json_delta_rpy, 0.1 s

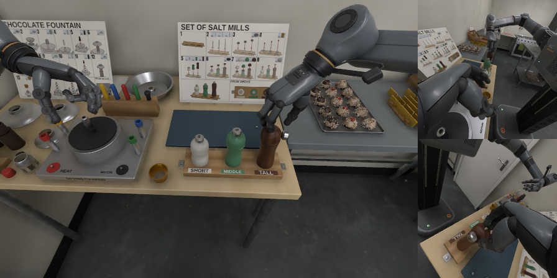R 482 -175 1053, 1 1 -100, -33 95 0, 33, tips 17 22 124, 26 71 124, 6 71 124, -13 41 61. L 456 292 1113, -65 -31 -70, -43 90 0, 56, tips 16 -10 124, 27 -83 125, 6 -83 124, -13 -40 67. Base. Head 0 49. Camera 129 0 1394, 66 0 -75, 0 -100 0

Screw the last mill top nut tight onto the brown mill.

{"right": {"position": {"x": 0.2, "y": -0.4, "z": -0.2}, "rotation": {"roll": -0.3, "pitch": -0.1, "yaw": 11.7}, "ring": {"ring_x": 0.1, "ring_y": 0.1, "ring_z": 2.1}}}
